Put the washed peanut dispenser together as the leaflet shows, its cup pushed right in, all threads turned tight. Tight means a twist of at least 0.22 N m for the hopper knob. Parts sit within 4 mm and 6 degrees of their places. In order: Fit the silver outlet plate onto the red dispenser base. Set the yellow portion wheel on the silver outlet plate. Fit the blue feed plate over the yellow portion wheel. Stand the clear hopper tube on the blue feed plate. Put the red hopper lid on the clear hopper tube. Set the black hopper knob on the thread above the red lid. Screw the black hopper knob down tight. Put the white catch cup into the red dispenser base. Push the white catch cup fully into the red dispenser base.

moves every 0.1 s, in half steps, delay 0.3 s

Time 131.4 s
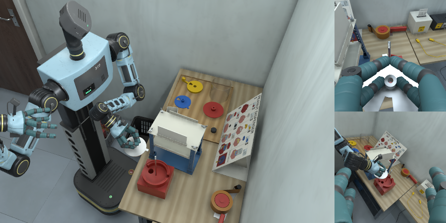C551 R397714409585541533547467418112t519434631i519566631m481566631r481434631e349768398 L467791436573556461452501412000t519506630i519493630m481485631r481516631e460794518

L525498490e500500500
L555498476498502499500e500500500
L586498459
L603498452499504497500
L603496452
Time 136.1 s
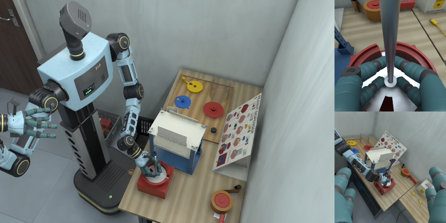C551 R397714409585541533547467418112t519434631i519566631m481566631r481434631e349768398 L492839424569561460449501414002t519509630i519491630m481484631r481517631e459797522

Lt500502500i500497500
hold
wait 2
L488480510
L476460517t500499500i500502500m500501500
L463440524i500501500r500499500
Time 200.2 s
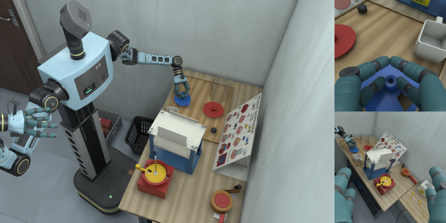C551 R397714409585541533547467418112t519434631i519566631m481566631r481434631e349768398 L531851565522562424404500472000t519506630i519492629m481486631r481517631e448793590

hold
Li500499500
Li500501499m500505498r500495498
Lt500495497i500508496m500511495r500488495
Lt500492496i500512494m500516493r500484494
Lt500494497i500509496m500513495r500486495
Lt500501501i500499501m500503499r500496499
hold
Li500499500
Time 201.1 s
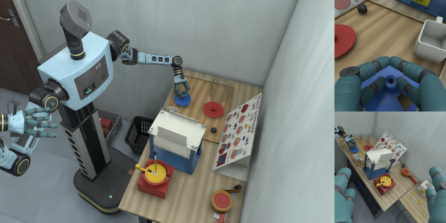C551 R397714409585541533547467418112t519434631i519566631m481566631r481434631e349768398 L531851565522562424404500472000t519505629i519493629m481486630r481516630e448793590

Lt500499499i500501499m500506498r500495498
Lt500495497i500508496m500512495r500489496
Lt500492496i500512494m500516493r500484494
Lt500494498i500510496m500514495r500486495
Lt500501501i500499501m500503499r500497499
Lr500497499
Lt500501500i500499500m500504499
Lt500499499i500501499m500506498r500495498
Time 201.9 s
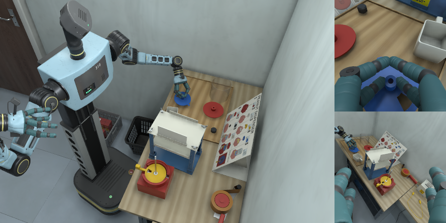C551 R397714409585541533547467418112t519434631i519566631m481566631r481434631e349768398 L531851565522562424404500472000t519505629i519493629m481486631r481516630e448793590

Lt500495497i500508496m500512495r500489496
Lt500492496i500512494m500516493r500484494
Lt500493497
Lt500500501i500501500m500505498r500495498
Lt500502501i500499501m500503499r500497499
Li500498501
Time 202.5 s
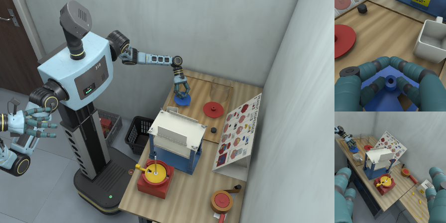C551 R397714409585541533547467418112t519434631i519566631m481566631r481434631e349768398 L531851565522562424404500472000t519505629i519493629m481486630r481516630e448793590

Li500499500m500504499
Lt500496498i500506497m500510496r500490496
Lt500492496i500512494m500516493r500484494
hold
Lt500496499i500506498m500510497r500490497
Lt500501501i500498501m500503499r500497499
hold
Lt500501500m500504499
Lt500498499i500503499m500507498r500493498
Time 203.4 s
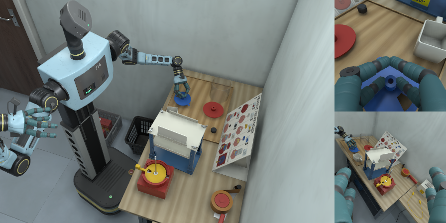C551 R397714409585541533547467418112t519434631i519566631m481566631r481434631e349768398 L531851565522562424404500472000t519505629i519493629m481486630r481516630e448793590

Lt500494497i500509496m500513495r500487495
Lt500492496i500512494m500516493r500484494
Lt500496498i500506497m500511496r500489496
Lt500501501i500499500m500503499r500497499
Lt500502501
Li500499500m500504499
Lt500499499i500502499m500506498r500494498
Lt500494498i500508497m500512496r500488496
Lt500492496i500512495m500516493r500484494
Lt500495498i500508497m500513495r500487496
Lt500501501i500499501m500504499r500497499
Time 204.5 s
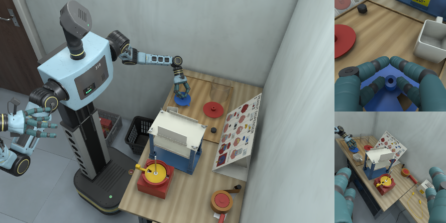C551 R397714409585541533547467418112t519434631i519566631m481566631r481434631e349768398 L531851565522562424404500472000t519506629i519492629m481486631r481516631e448793590

Lt500502501
Li500499500r500496499
Lt500499499i500502499m500506498r500494498
Lt500494497i500508496m500512495r500488495
Lt500492496i500512494m500516493r500484493
Lt500494497i500508496m500513494r500487495
Lt500501500i500499500m500503498r500497499
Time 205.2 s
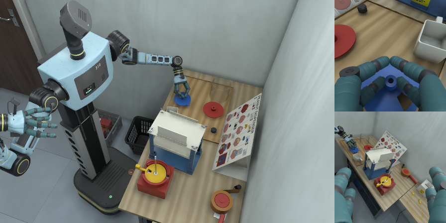C551 R397714409585541533547467418112t519434631i519566631m481566631r481434631e349768398 L531851565522562424404500472000t519507630i519492629m481486631r481517631e448793590

Lm500503499
Lt500501501
Lt500499500i500502500m500506498r500494499
Lt500495498i500508497m500512495r500488496
Lt500492496i500512495m500516493r500484494
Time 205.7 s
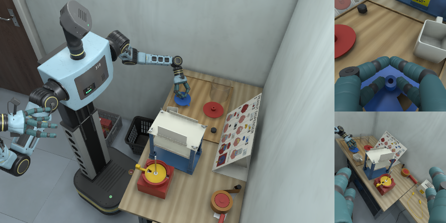C551 R397714409585541533547467418112t519434631i519566631m481566631r481434631e349768398 L531851565522562424404500472000t519506629i519492629m481485631r481516630e448793590

Lt500494497i500508496m500513495r500488495
Lt500501500i500499500m500504499r500497499
hold
Li500499501
Lt500499500i500501499m500506498r500494498
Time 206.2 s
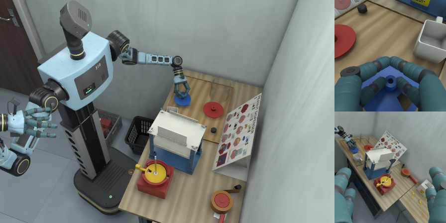C551 R397714409585541533547467418112t519434631i519566631m481566631r481434631e349768398 L531851565522562424404500472000t519505629i519493629m481486630r481516631e448793590

Lt500494498i500508497m500512496r500488496
Lt500492496i500512494m500516493r500484493
Lt500495497i500508496m500513495r500487495
Lt500501501i500499501m500503499r500496499
Lr500497499
Lt500501501
hold
Lt500496498i500506497m500510496r500490496
Lt500492496i500512494m500516493r500484494
Lt500492496
Lt500499500i500501500m500505499r500495499
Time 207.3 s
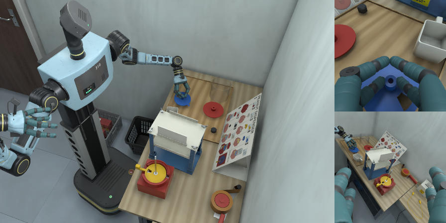C551 R397714409585541533547467418112t519434631i519566631m481566631r481434631e349768398 L531851565522562424404500472000t519507630i519492630m481485631r481517631e448793590

Lt500501500i500498500m500504499r500497499
hold
hold
Lt500497499i500505498m500509497r500491497
Lt500493497i500511495m500515494r500485494
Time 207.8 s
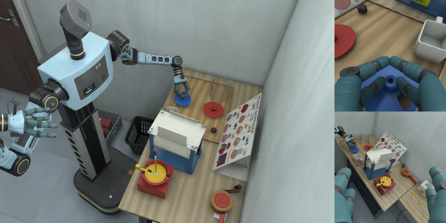C551 R397714409585541533547467418112t519434631i519566631m481566631r481434631e349768398 L531851565522562424404500472000t519506630i519491629m481485631r481517631e448793590

Lt500492497i500512495m500516493r500484494
Lt500498499i500503499m500507497r500493497
Lt500501501i500499501m500503499r500497499
Lt500502501
Lr500496499
Lt500498499i500503499m500507498r500493498
Lt500494497i500509496m500513495r500487495
Lt500492496i500512494m500516493r500484494
Lt500497498i500505497m500510496r500490496
Lt500501500i500499500m500503498r500497499
Lt500501501m500503499
Lr500496499
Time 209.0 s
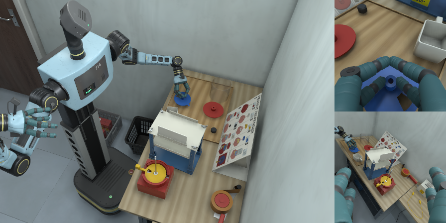C551 R397714409585541533547467418112t519434631i519566631m481566631r481434631e349768398 L531851565522562424404500472000t519505629i519493629m481486631r481516631e448793590

Lt500499500i500502499m500506498r500494498
Lt500494497i500508496m500512495r500488495
Lt500492496i500512495m500516493r500484494
Lt500494498i500508497m500513495r500488496
Lt500501501i500499501m500504499r500497499
hold
Lt500501500i500499500
hold
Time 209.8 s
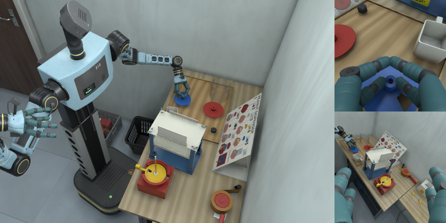C551 R397714409585541533547467418112t519434631i519566631m481566631r481434631e349768398 L531851565522562424404500472000t519505629i519493629m481486630r481516630e448793590

Lt500497498i500504498m500508497r500492497
L500496500t500493497i500510496m500514495r500486495
L508476493t500491496i500512494m500516493r500484494
L518450482t500498499i500503499m500507497r500493498
L525420465t500501501i500499501m500503499r500497499
L527398451501500498500e499486520
L522386435501500498500r500496499
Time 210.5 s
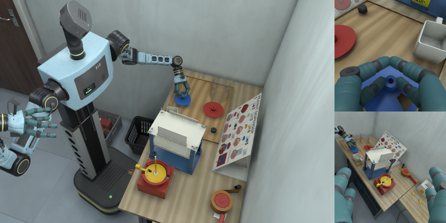C551 R397714409585541533547467418112t519434631i519566631m481566631r481434631e349768398 L531850564522562424404500472000t519505629i519493629m481486631r481516630e448793590

L516382425501500498500t500499499i500502499m500506498r500494498
L507384416501500498500t500494497i500509496m500512495r500488496
L501386411502500496500t500492496i500512494m500516493r500484494
L494392407t500494497i500509496m500513495r500487495
L489394404501502498500t500501500i500499500m500504499r500497499
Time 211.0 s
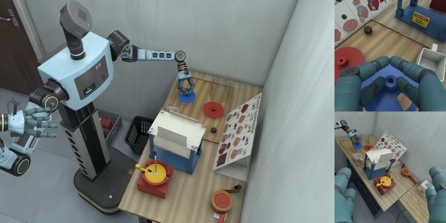C551 R397714409585541533547467418112t519434631i519566631m481566631r481434631e349768398 L537831554523563425404501472000t519506630i519491630m481485631r481517631e448791593

L483398401501498498500
L479402397501494498500m500504499
L473406394499490497500t500499500i500502499m500506498r500494498
L470408392497488496500t500495498i500508496m500512495r500488496
L465410392497486496500t500492496i500512494m500516493r500484493
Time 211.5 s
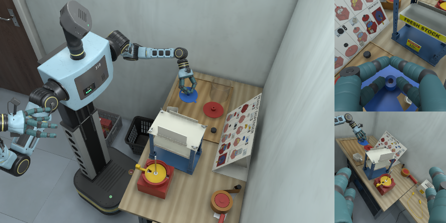C551 R397714409585541533547467418112t519434631i519566631m481566631r481434631e349768398 L536809535524564427404503472000t519506630i519492629m481485631r481517631e451790595

L464414391497484496500t500494497i500509496m500513495r500487495
L460418390496482498500t500501501i500499501m500503499r500497499
L458422389496482498500r500497499
L454424389496482498500m500504499
L449428388498484499500t500499499i500502499m500506498r500494498
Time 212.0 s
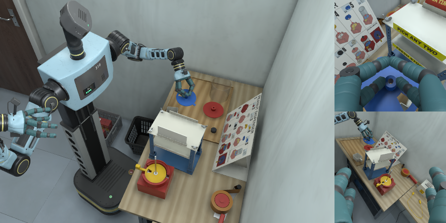C551 R397714409585541533547467418112t519434631i519566631m481566631r481434631e349768398 L530790512531564430407505463000t519505629i519493629m481486630r481516630e459789593

L446432387496484498500t500494497i500508496m500512495r500488496
L442436385496484498500t500492496i500512494m500516493r500484494
L439442383496482498500t500495497i500508496m500513495r500487495
L434448383498482499500t500501500i500499500m500503499r500497499
L430454383496484500500
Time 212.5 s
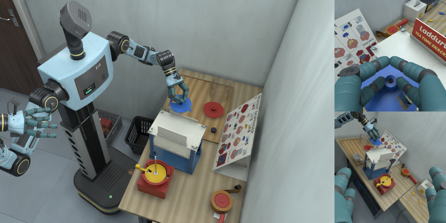C551 R397714409585541533547467418112t519434631i519566631m481566631r481434631e349768398 L521775489541563434413506452000t519506630i519492629m481486631r481516631e477787581

L423460384496484500500t500501501m500504499
L416472387496484500500t500499500i500502499m500506498r500494498
L410484391496484500500t500495498i500508497m500512496r500488496
L404502399496484500500t500492496i500512495m500516493r500484494
L399520408496484500500t500494498i500508497m500513495r500487496e463492393
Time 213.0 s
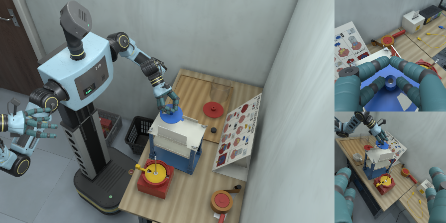C551 R397714409585541533547467418112t519434631i519566631m481566631r481434631e349768398 L508765464549562439420505440000t519506630i519491629m481485631r481517631e490786551

L397546425496484500500t500501501i500499501m500503499r500497499
L399568443496484500500
L406588469496484500500t500501500i500499500
L415600490495486502500t500499499i500502499m500506498r500494498e430550500
L430594505496488503500t500494497i500508496m500512495r500488495e421560518
